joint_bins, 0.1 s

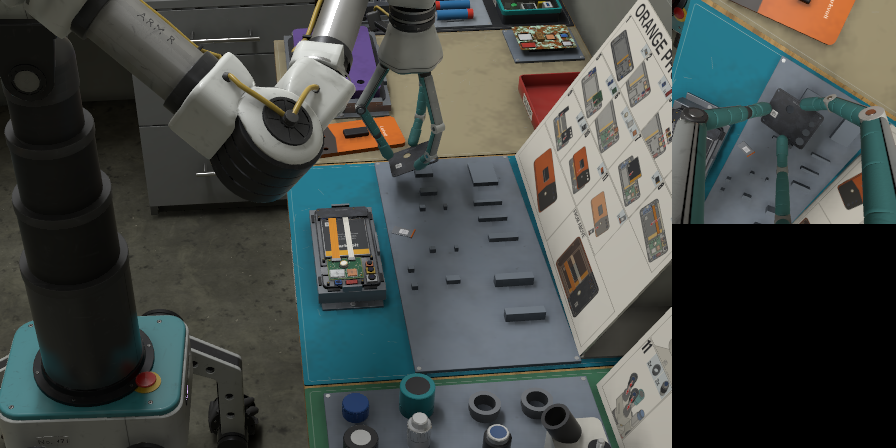R joints 51 26 -69 110 57 -103 72, 499 -32 59, 0 0 -100, 100 4 0, 44, tips 0 -24 199, 27 13 199, -28 13 199. Torso joints 390. Base. Camera 343 -1325 958, 3 78 -62, 100 -5 0

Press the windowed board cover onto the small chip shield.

127 142 126 139 131 132 129 43 128 128 128 128 128 128 128 128 128 128 128 128 128
